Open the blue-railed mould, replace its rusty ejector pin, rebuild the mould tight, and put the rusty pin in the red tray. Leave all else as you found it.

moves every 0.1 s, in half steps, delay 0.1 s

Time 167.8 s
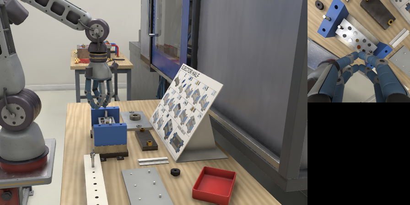C516 R454583529499600500579501439000t519493647i518506647m482506647r482494647e368483523

R500524500t500492500i500508500m500508499r500492499
R500528500t500488500i500513500m500513499r500487499
R500530500i500513500m500512500r500487500
R500528500i500508500r500492500
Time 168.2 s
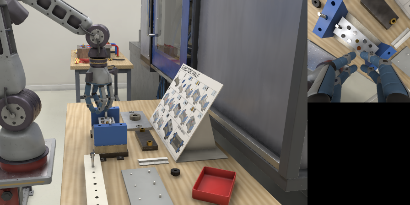C516 R454588529499600500579501439013t519484647i518514647m482514646r482486646e370482523

R500526500
R500522500
hold
R500504500
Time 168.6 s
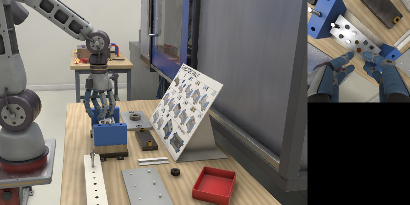C516 R454593529499600500579501439022t519481647i518519647m482519647r482481646e373482524

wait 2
R500516500
R501532498
R501536498
R500526500
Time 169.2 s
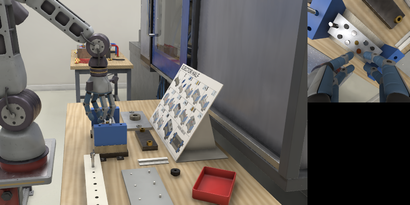C516 R454596529499600500579501439022t519481647i518519647m482519647r482481646e376481524

R500520500
R502518501
hold
hold
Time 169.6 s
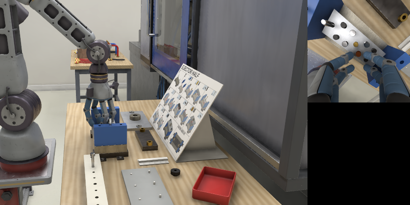C516 R455601529499600500579501439022t519481647i518519647m482519647r482481646e379481524

R500500500
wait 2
R498502499t500504500i500497500m500496500r500503500
Rt500505500i500495500m500495500r500504500
Rt500505500m500495500r500504500
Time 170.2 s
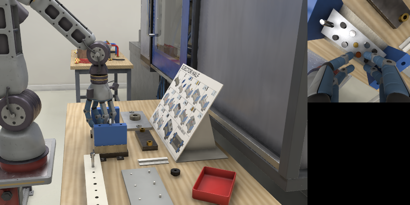C516 R455602529499600500579501439021t519482647i518519647m482519647r482481646e380481524

Rt500505500i500495500m500495500r500504500
Rt500505500i500495500m500495500r500504500
Rt500503500i500495500m500495500r500504500
R500502500t500500499i500500499m500495500r500504501
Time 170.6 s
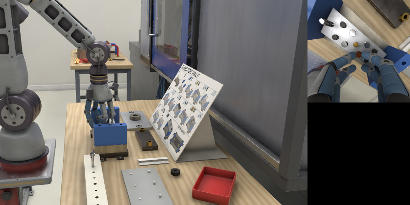C516 R454602529499600500579501439011t519487647i518514647m482513647r482486646e380481524

Ri500500499m500495500r500504500
R499504502t500500499m500495500r500505500
R499504502m500495500r500506500
R500506500r500505500
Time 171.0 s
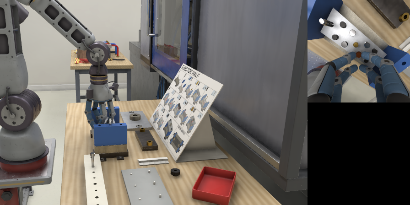C516 R454602529499600500579501439012t519487646i518514646m482507647r482490647e380481524

Rt500502499i500497499m500496498r500503498
R500506500t500503499i500495499m500495497r500504497
Rt500504499m500494497r500504497
R500500500
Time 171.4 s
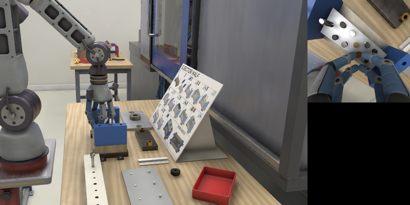C516 R454602529500600500579501439011t519487646i518514646m482505647r482492646e380481524

R500492500
R500486500
R500480500
R500472500
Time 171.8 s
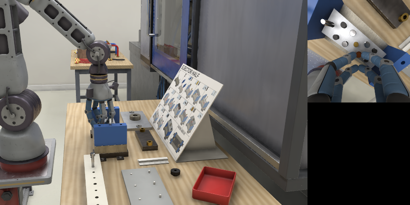C516 R454601529499600500579501439010t519488646i518514646m482505646r482492646e379481524

R500466500
R500460500
R500458500
R500458500
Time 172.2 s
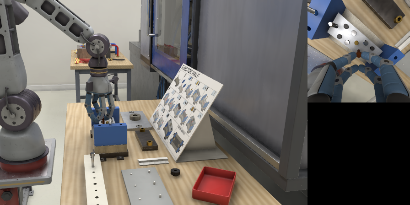C516 R454595529499600500579501439010t519488646i518514646m482505646r482492646e374482524

R498460499
R500458500
R499462502
R500474500
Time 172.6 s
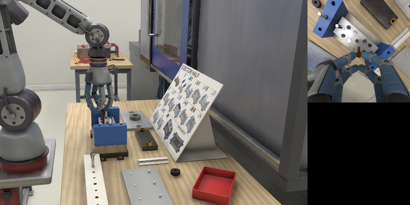C516 R454586529499600500579501439010t519488646i518514646m482505646r482492646e369482523

hold
hold
hold
R500464500
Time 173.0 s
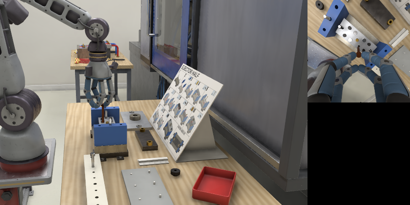C516 R454583529499600500579501439010t519488646i518514646m482505646r482492646e368483523

R504430498
R523416486500498500500
R549432468500496500500
R573460452500494500500
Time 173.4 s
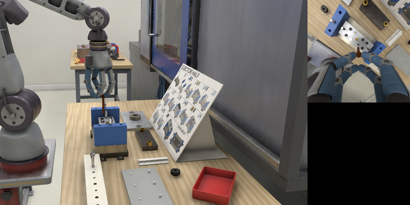C516 R456572528500600500579500439010t519488646i518514646m482505646r482492646e365483523

R585484444500494500500
R594500441500494500500
R593500438498494499500
R595504439498494499500
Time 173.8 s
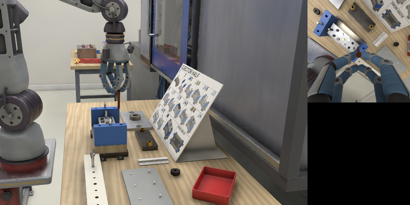C516 R472567518499600501582501442010t519488646i518514646m482505646r482492646e381481525

R594508441498494499500
R592520442498494499500
R591530441498494499500
R590536443500494500500
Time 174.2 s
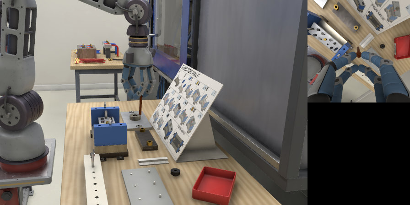C516 R491569506499600500584501446010t519488646i518514646m482505646r482492646e401482522

R588536444500494500500
R587536443498496499500
R587538443498496499500
R588538444498494499500
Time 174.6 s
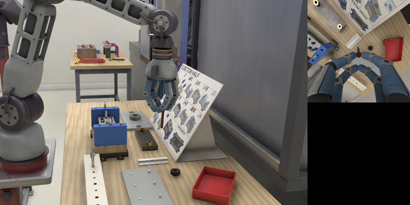C516 R509576494499600500586501449010t519488646i518514646m482505646r482492646e421487516

R590538445498494499500
R588536444500494497500
R588538441501494498500
R588538441500494500500
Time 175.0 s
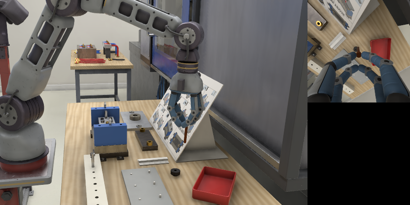C516 R527584483499600500588501452010t519488646i518514646m482505646r482492646e439496509

R587540443498494499500
R577540451
R564538460498496499500
R539526476
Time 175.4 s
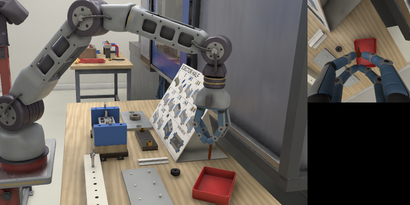C516 R544592472499600500590501456010t519488646i518514646m482505646r482492646e456511501

hold
hold
hold
hold
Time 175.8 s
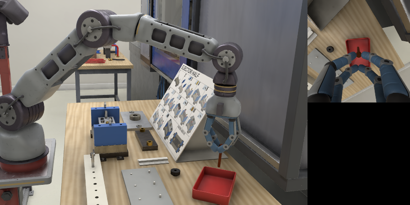C516 R549595469499600500590501457010t519488646i518514646m482505646r482492646e461516499

R497526503500494500500
R495548506500488500500
R496556505500490500500
R499540502
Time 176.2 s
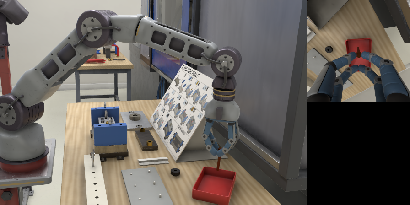C516 R549600469499600500592501460010t519488646i518514646m482505646r482492646e461516499

R500528500
R499520502
R500516500
R501516498
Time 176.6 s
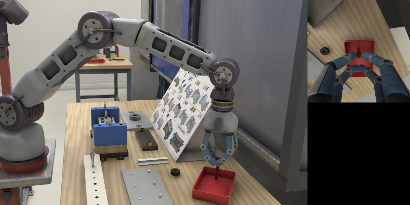C516 R548606469499600500592500462010t519488646i518514646m482505646r482492646e462517498

R496510489
R491506479t500502499i500495498
R487506473
R488510471
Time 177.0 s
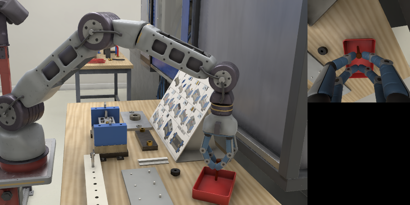C516 R548608467500600500592500462010t519488646i518514646m482505646r482492646e462518497

R488512471
R488516471
R490520472
R491524474
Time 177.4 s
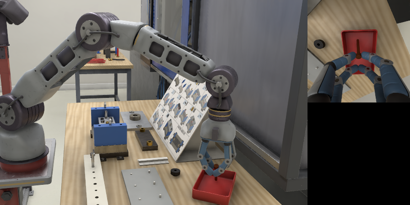C516 R545610462500600500592500462010t519487646i518513646m482505646r482492646e461518494

R491526477
R491526479
R493526483
R495528488
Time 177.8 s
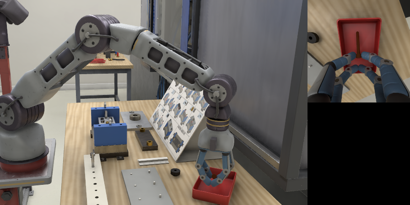C516 R543616457500600500592500462010t519487646i518513646m482505646r482492646e462520492

R497526492
R497522495
R500512497
hold
